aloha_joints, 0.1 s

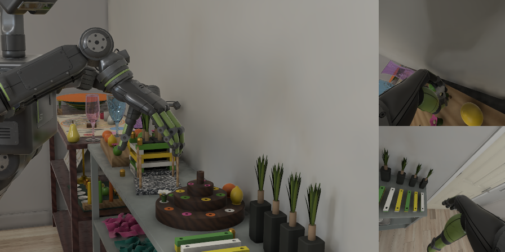R joints 80 86 -54 109 -103 84 -147, 432 -452 318, 0 0 -100, 98 -22 0, 96, tips 15 -12 123, 21 106 124, 4 106 125, -13 107 122, -28 104 102. L joints 54 82 -72 59 52 -54 65, 368 785 75, -10 12 -99, -32 -94 -8, 10, tips 15 -33 123, 24 -57 124, 6 -58 124, -10 -40 63, -21 -39 57. Torso joints 423. Base. Camera 532 -1556 580, -2 98 -19, 100 2 1
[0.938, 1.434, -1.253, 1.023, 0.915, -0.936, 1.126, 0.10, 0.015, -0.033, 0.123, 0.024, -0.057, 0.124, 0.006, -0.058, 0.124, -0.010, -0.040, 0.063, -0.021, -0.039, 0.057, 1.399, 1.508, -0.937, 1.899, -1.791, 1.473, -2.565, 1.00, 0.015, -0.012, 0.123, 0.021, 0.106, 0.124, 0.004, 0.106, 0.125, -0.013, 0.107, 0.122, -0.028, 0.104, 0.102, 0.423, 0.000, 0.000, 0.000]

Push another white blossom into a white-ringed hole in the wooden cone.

[0.969, 1.473, -1.224, 1.079, 0.918, -0.985, 1.085, 0.00, 0.016, -0.039, 0.122, 0.023, -0.052, 0.123, 0.006, -0.054, 0.122, -0.010, -0.040, 0.060, -0.020, -0.040, 0.055, 1.399, 1.509, -0.937, 1.899, -1.791, 1.473, -2.565, 1.00, 0.015, -0.012, 0.123, 0.021, 0.106, 0.124, 0.004, 0.106, 0.125, -0.013, 0.107, 0.122, -0.028, 0.104, 0.102, 0.423, 0.000, 0.000, 0.000]
